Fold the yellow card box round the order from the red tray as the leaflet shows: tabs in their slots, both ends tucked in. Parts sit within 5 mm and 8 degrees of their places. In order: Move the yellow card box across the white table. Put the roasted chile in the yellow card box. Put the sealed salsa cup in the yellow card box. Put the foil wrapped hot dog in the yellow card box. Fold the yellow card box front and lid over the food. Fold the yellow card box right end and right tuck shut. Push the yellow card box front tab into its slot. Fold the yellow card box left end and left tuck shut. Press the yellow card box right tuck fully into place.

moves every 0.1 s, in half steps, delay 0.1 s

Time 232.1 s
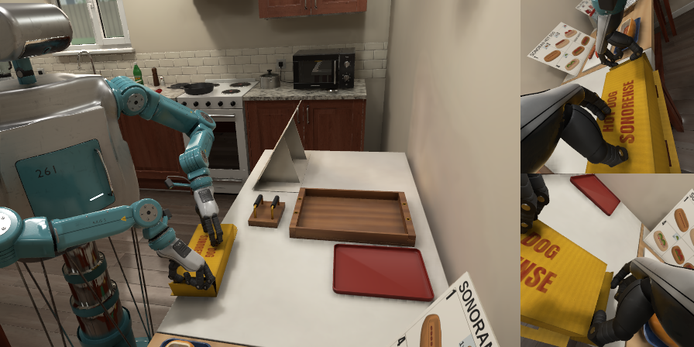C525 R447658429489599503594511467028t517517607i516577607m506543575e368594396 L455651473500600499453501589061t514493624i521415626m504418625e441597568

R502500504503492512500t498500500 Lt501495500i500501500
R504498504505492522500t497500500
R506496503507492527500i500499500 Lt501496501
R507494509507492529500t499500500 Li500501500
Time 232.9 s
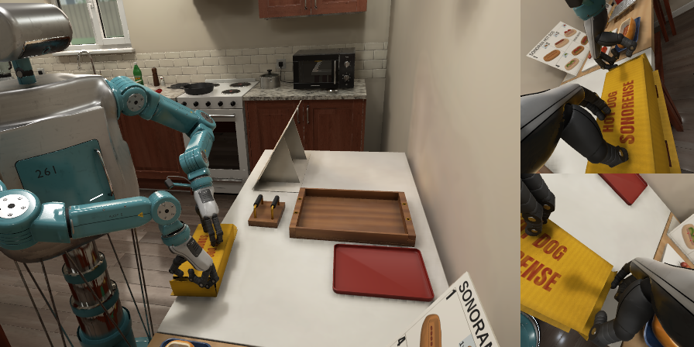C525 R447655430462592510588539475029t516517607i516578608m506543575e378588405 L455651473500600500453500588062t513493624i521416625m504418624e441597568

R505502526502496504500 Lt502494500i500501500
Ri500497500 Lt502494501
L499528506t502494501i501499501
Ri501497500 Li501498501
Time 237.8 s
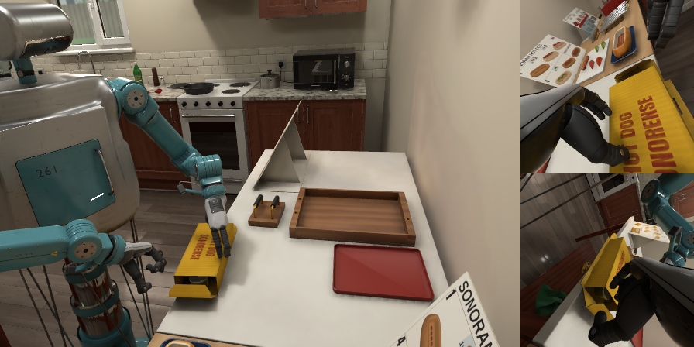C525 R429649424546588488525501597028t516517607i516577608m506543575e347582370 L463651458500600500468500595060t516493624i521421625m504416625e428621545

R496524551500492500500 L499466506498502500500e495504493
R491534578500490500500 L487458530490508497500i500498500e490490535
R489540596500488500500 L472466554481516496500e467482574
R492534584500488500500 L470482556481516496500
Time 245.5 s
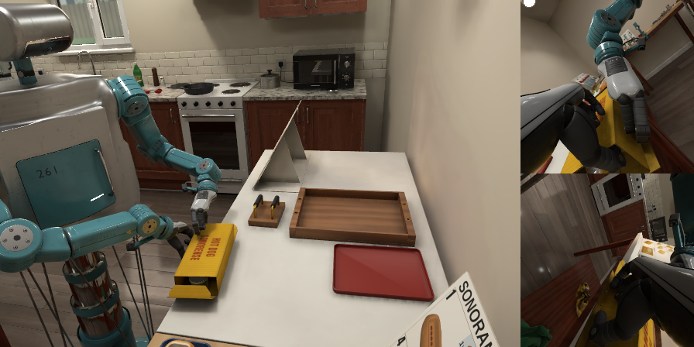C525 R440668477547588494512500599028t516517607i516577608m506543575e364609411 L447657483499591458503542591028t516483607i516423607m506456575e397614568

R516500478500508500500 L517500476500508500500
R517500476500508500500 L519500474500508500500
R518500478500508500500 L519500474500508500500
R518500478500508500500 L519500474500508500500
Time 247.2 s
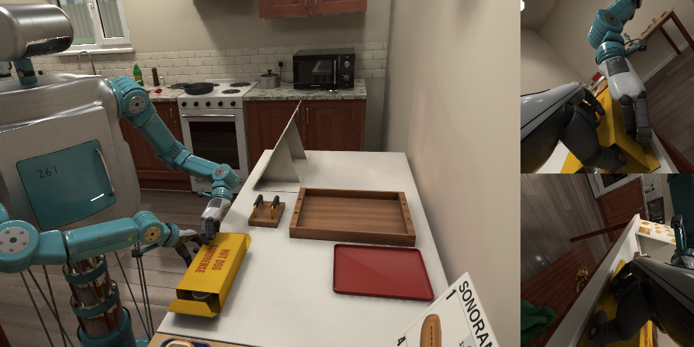C525 R448669467550585487524500597028t516517607i516577608m507544575e363610409 L455657470493591459515542589028t516483607i516423607m506456575e414619559

R503500508498498484500m499500500
R503502506499498488500
R502506502
R500508500
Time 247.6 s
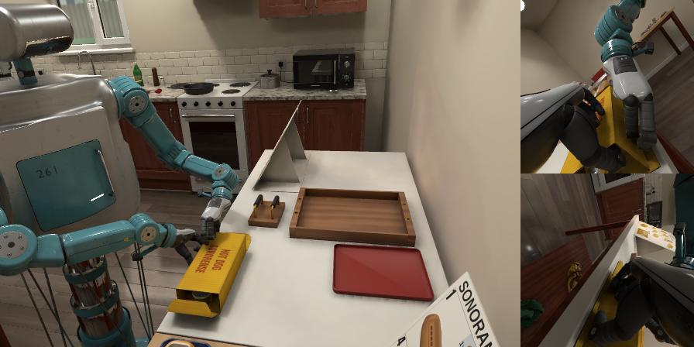C525 R449669468559579486523500597029t516517607i516577608m506544575e361612410 L455657470493591459515542590028t516483607i516423607m506456575e414619559

R498508500
R498510500
R498512498
R498514498
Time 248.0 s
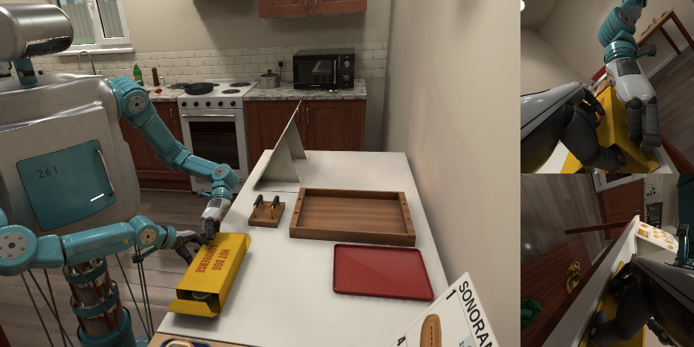C525 R449670468560579486523500597028t516517607i516577608m506544575e361612411 L455657470493591459515542590028t516483607i516423607m506456575e414619559

R498514498498500500500
hold
hold
R496518496 L502498502500498500500t501500500
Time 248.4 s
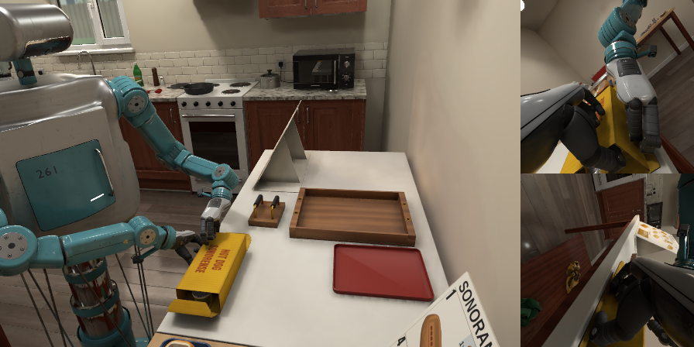C525 R449670468560578486523500597028t515517606i516577607m506544575e361612411 L455657470493591459515542590029t516483607i516423607m506456575e414619559

R495522495t502500500 L504496504
R493526493 L504496504500496500500
R493530493 L504496504
Rt503499501 L502496502
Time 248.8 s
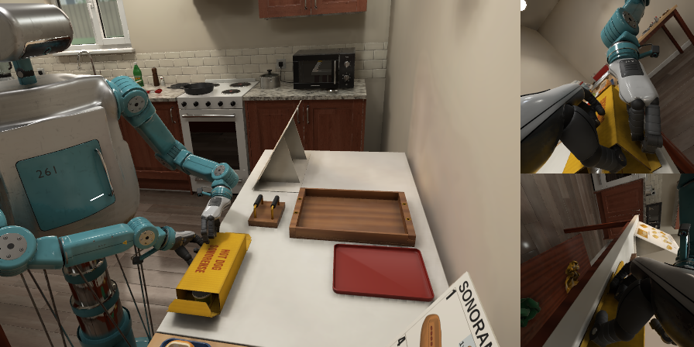C525 R449670468561578486523499597028t515518606i516578607m506544575e360612411 L455656471494591459513542590029t517483607i516423607m506456575e413618560

Rt503498501 L504494500t499500500
L506494499
Rt504498501i500499501 L506492499
Rt504498501 L506490499
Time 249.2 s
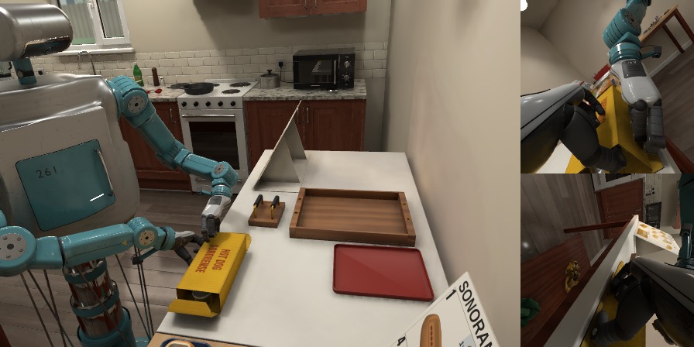C525 R449670468561578486523499597028t514518606i516577607m506544575e360612411 L456655471494591458513542590029t516484607i516423607m506456575e414618560

Rt505497501 L504492502
hold
Ri500499502 L502500500
Rt506497501
hold
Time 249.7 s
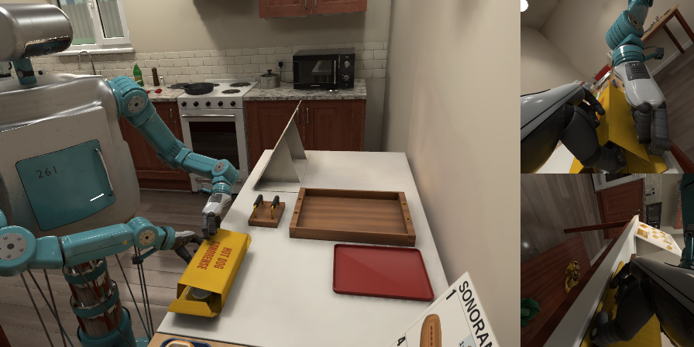C525 R449670468561578486523499597028t515517607i516576607m506544575e360612411 L456653471494591459513542590029t516483607i516423607m506456575e414618560

hold
Rt507498500
Ri500501501 L504502500
hold
Rt507498500
Rt508498500
hold
Rt508497500
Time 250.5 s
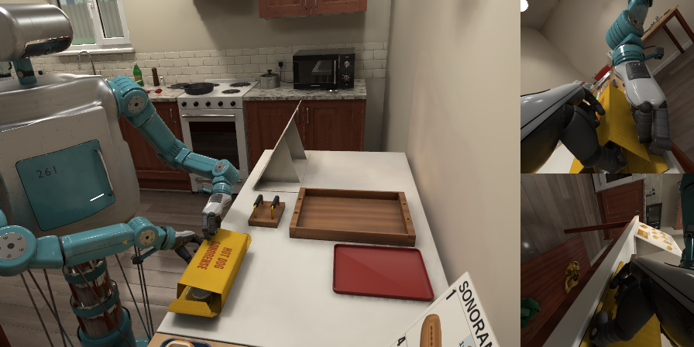C525 R449670468561578486522499597028t515517607i516577607m506544575e361612411 L456653471494591458513542590029t516483607i516423607m506456575e415618560

Ri500501502 L500502500
Rt509497500 L496504500
L494506503
L492506503
L492506501
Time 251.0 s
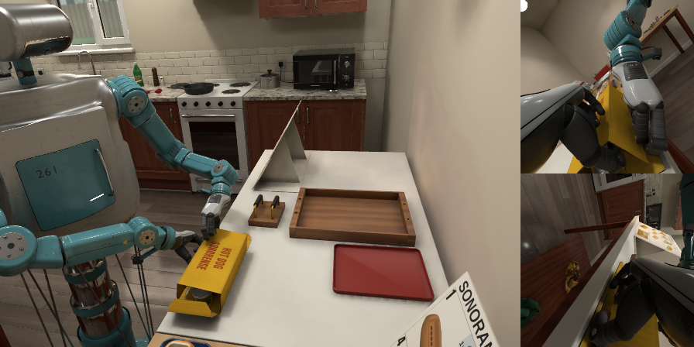C525 R449670468561578487522499598028t515517607i516577607m506544575e361612411 L455654471494591458513542590029t516483607i516423607m506456575e413618561

L494508501
Rt510497500 L494508501
L496508500t501500500
L496508500
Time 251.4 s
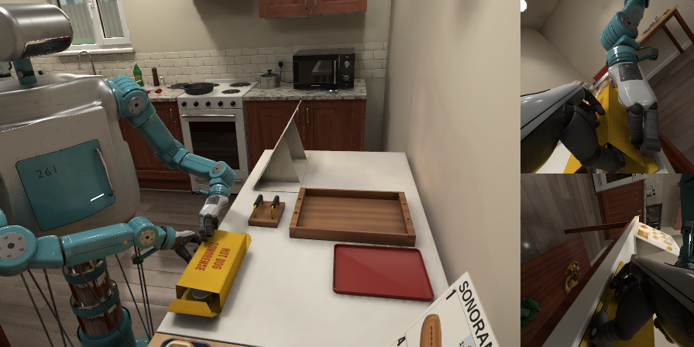C525 R449670468561578486522500598028t515517607i516577607m506544575e361612411 L454655471494591458513542590029t515483607i516423607m506456575e412618561

Ri500502502
hold
Lt502499500i499501501
Rt511497500
hold
L498502502t503500499
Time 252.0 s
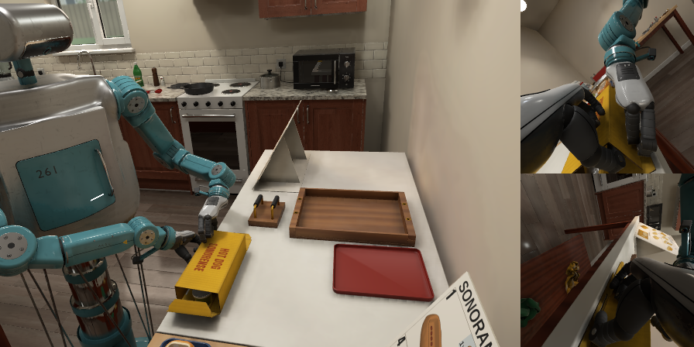C525 R449670468561578486522500598028t515517607i516577607m506544575e361612411 L453656471494591458514542590028t515483607i516423608m506456575e412618561

hold
Rt510497500 L498502500500498500500
Ri500503502
hold
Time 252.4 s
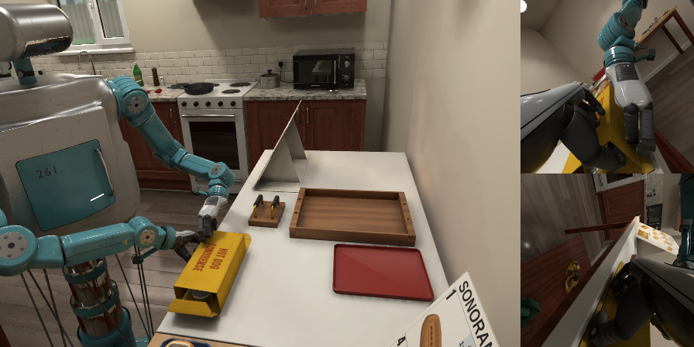C525 R449670468561578486522500598028t515517607i516576607m506544575e361612411 L453656472494591458513542590028t516483606i516423608m506456575e411618561

Rm501499500 Li500500499
L502502500
L502504500
Rm500500499 L502508500
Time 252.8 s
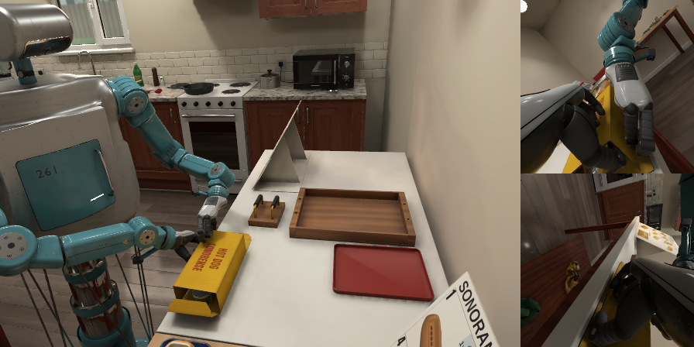C525 R449670468561578486522500598028t515517607i516576607m506543575e361612411 L453656472494591458513542590028t516483606i516423607m506456575e411618561

L502508500t501501500
Rt509497500 L502508500
L502508500
Lt501501500
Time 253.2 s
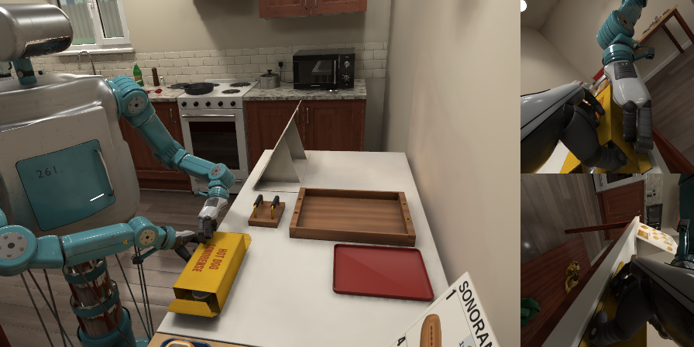C525 R449670468561578486522500598028t515517607i516577607m506543574e361612411 L453657472494591458513542590028t517483606i516423607m506456575e411618561

Ri500504502 L502504500
hold
Lt500501500i499500501
hold
Li499499501
L502500500
Rt508496500 L502498500
L504498500
L504498500
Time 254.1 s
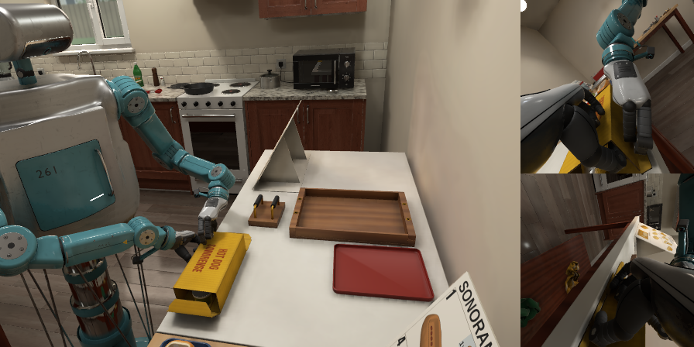C525 R449670468561578486522500598028t515517607i516577607m506543574e361612411 L453657472494591458513542590029t516483607i516423608m506456575e411618561

hold
Rm500500501
hold
Li500501500
Ri500505502 L504502500
hold
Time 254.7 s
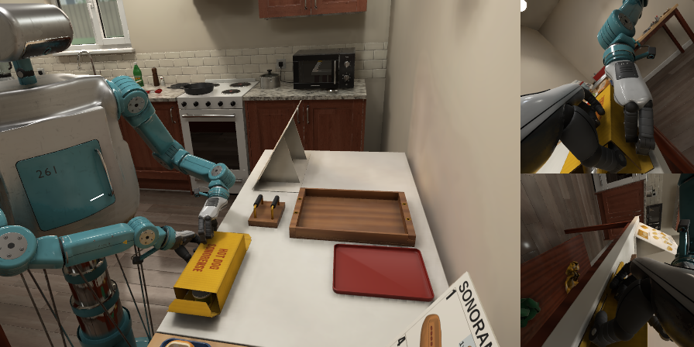C525 R449670468561578486522500598028t515517607i516577607m506543575e361612411 L453657471494591458513542590029t516484607i516423608m506456575e411618561

L504502500
hold
Lt499500500
hold
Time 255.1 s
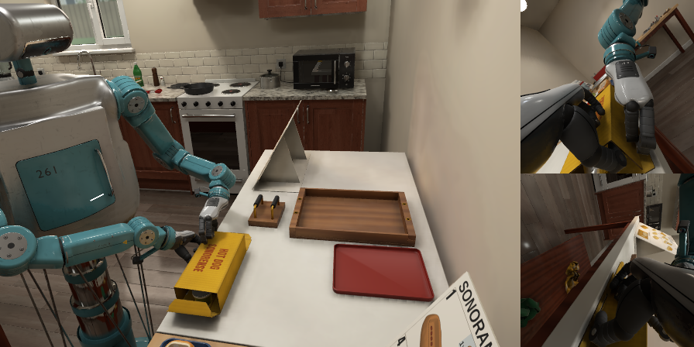C525 R449670468561578486522500598028t515517607i516577607m506543575e361612411 L453657471494591458513542590029t516484607i516423608m506456575e411618561

Rm500500499
R493532491498502502500
R493532491498502496500 L502502500500498500500
R493532491498502496500t507496501
L502502500500496500500
Li500501499
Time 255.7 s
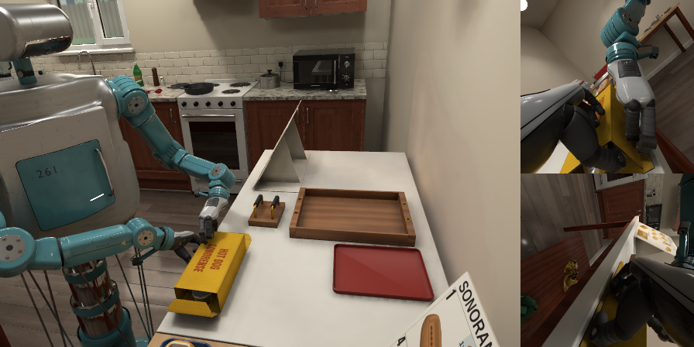C525 R449670468564576486522499597028t515517607i516577607m506543574e359613411 L453657471495591458512542590029t516484607i516423608m506456575e411618561

hold
hold
L500500500
Ri500505503 L500502500
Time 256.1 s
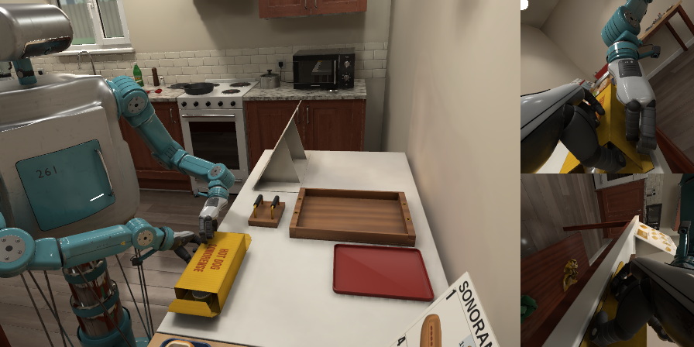C525 R449670468564576486522499597028t515517607i516577607m506543574e359614411 L453657471495591458511542590029t515484607i516424607m506456575e410618561

hold
Rt508495501 L502504500t501500500i500500501
L502506500
L502506500
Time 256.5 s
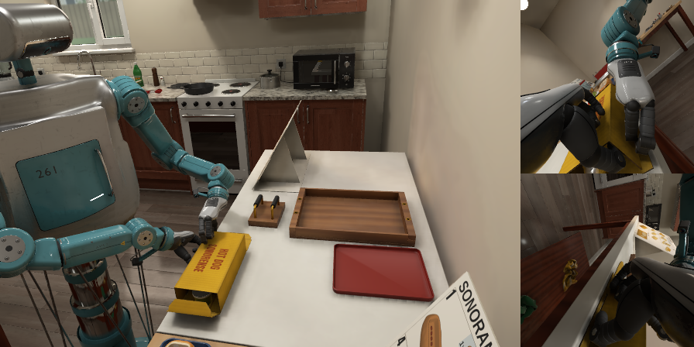C525 R449669468564576486522499597028t515517607i516577608m506543574e359613411 L453657471495591458511542590029t516483607i516424607m506456575e410618561

L502506500t501499500
L502506500
Li499499501
Rt508495500i500506502 Lt501500500
hold
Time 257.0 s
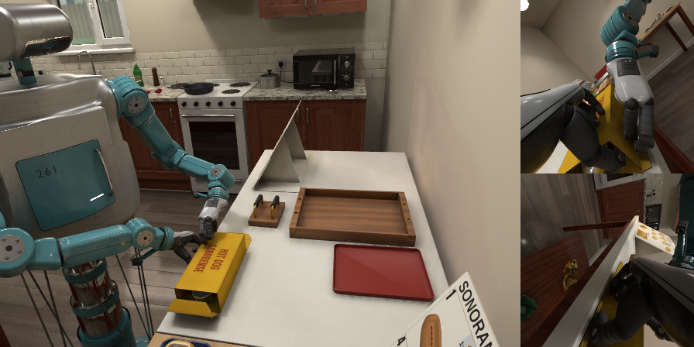C525 R449669468564576486522499597028t515517607i516577608m506543574e359613411 L453658472495590458511543590028t516483607i516423607m506456575e410619561

hold
L509500507502502500500
L516496518502504500500
L520494536502500502500
R495528491 L518494548502494502500i500501499
R493514491 L513492545508484501500
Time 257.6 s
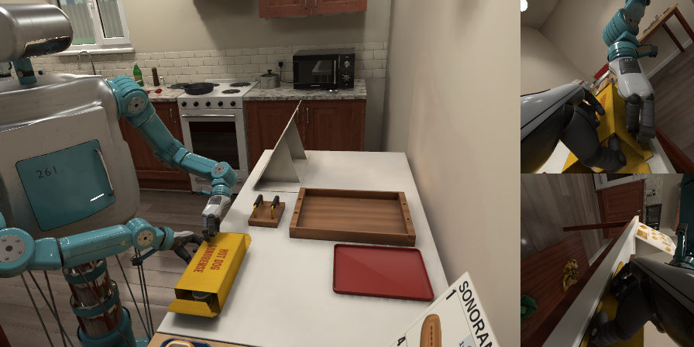C525 R449669468564576486522499597028t515517607i516577608m506543574e359613411 L456656477495591459512542590028t517483607i516422608m506456575e411616564

R489494491 L510486535512474503500t499500500
R481464492501502506500t504498500i500503501 L510480531514466502500
R479436494503502510500t498505499i501494498m500500499 L508480531514464502500
R485426490504506518500t496511498i501488496m500500497 L508480533514464502500
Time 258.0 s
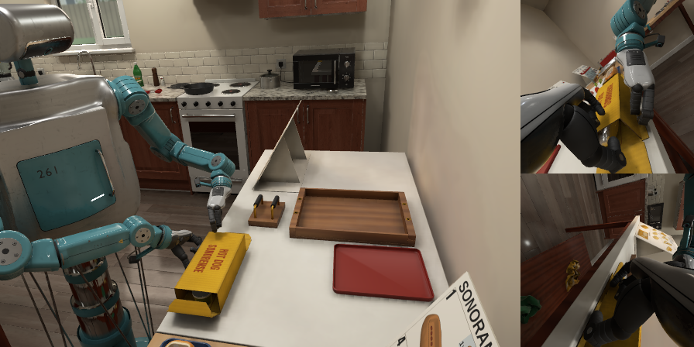C525 R447667467561578485523500597034t521514608i516582610m506543574e358614408 L459654484500594465496535594028t516483607i516423607m506456575e406613569

R494432483507512525500t498514497i502486495m500500497 L510482533516464502500
R505446477509518527500t498498500i499502500m500500502e530462478 L509486529514466502500e461500497
R513460474509520527500m500500503e536454480 L509488525512466503500
R517470470509522527500i499507502e536452482 L508494519511464505500
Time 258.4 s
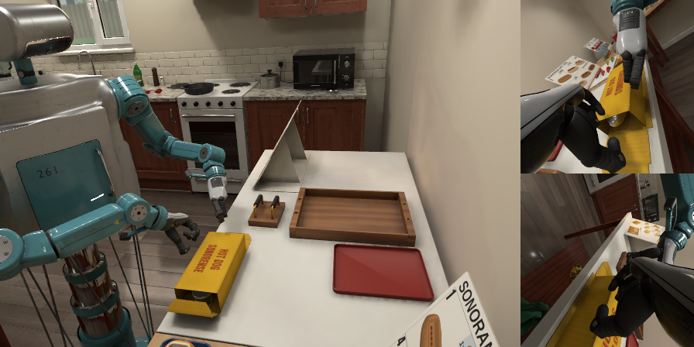C525 R444653464547587485531500595017t517525605i517570606m506543572e361608403 L461650491506597476471524593028t516483607i516423607m506456575e399611571

R518476468511524527500e532454484 L508500513509462507500
R522486463511526525500e527458487 L507502509507462507500
R527494457513526523500e523464489 L507504507505464509500
R529500454514526520500e519468490 L507504507505464509500
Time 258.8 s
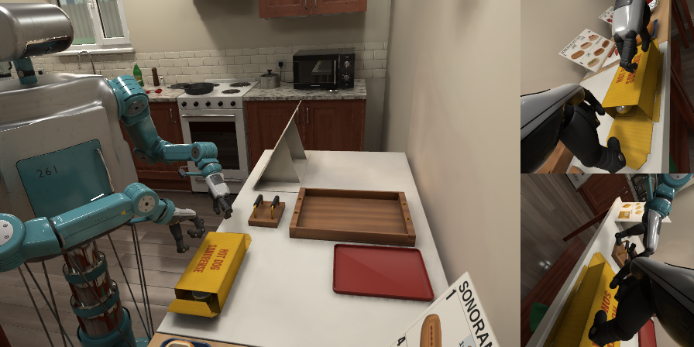C525 R448648456525596486549500587028t516517607i516577607m506543574e369596398 L463649495507599486443516581028t516483607i516423607m506456575e390616564

R531502454514528520500e517470494 L507506507505462507500
R531504454514528520500e516478502 L507506507507462507500e489516471
R531506454512526519500e517480506 L507506507507464509500e505506493
R527514459512524517500e515482508 L509504507505464507500e511506495
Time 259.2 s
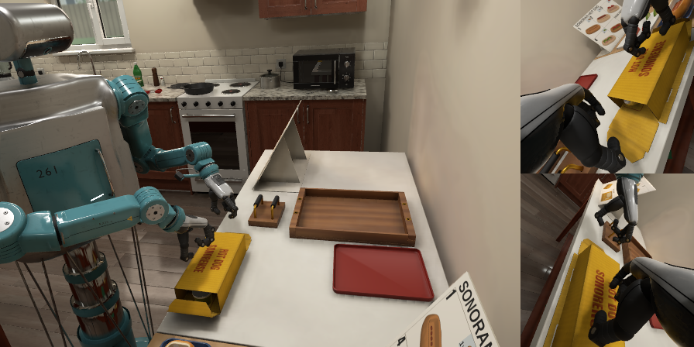C525 R453648446508600494566499575028t516517607i516577607m506543574e372591398 L464651497504600491422509562028t516483607i516423607m506456575e388620558

R524520465510522513500e514490514 L509504507505464507500e509508489
R511530477505514507500 L507504507505462507500e510510483
R501534490 L507504507505462507500e516510486
R496534496500500500500 L509506507505464509500e520512484
